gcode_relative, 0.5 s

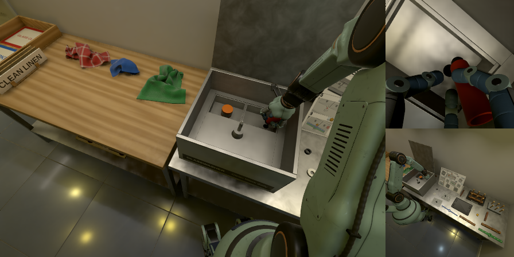R 446 -197 83, 20 0 -98, -37 -93 -8, 19, tips 0 -18 146, 16 2 144, -15 12 145. Base. Head -8 58. Camera 41 201 736, 52 -7 -85, -14 -99 0

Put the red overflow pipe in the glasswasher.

G91 G1 X2.3 Y-1.3 Z8.1 A-0.9 B1.4 C-1.4 S51.6
M100 (thumb) 0.0 -15.8 0.4
M100 (index) 17.0 15.6 0.7
M100 (middle) -12.3 6.6 -0.1
